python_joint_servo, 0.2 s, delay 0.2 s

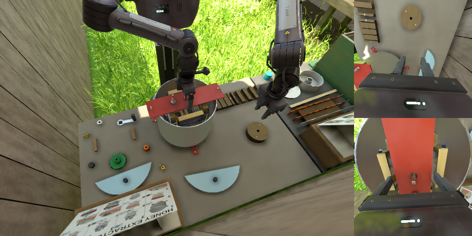R joints 101 6 -113 94 -67 9 78, 434 26 276, 0 0 -100, 99 17 0, 110. L joints 108 33 -128 65 -70 25 41, 603 316 324, -1 0 -100, 99 16 0, 39. Torso joints 813. Base. Camera 957 -88 945, -52 7 -85, 16 99 -1
right.servo_j([1.770, 0.099, -1.972, 1.640, -1.178, 0.162, 1.366])
right.gripper.move(0.110)
left.servo_j([1.886, 0.574, -2.242, 1.134, -1.226, 0.442, 0.710])
left.gripper.move(0.039)
torso.move(0.813)
base.move(0.000, 0.000, 0.000)

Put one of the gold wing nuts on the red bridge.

right.servo_j([1.868, 0.291, -1.989, 1.764, -1.193, 0.211, 1.171])
right.gripper.move(0.058)
left.servo_j([1.887, 0.574, -2.241, 1.135, -1.227, 0.442, 0.711])
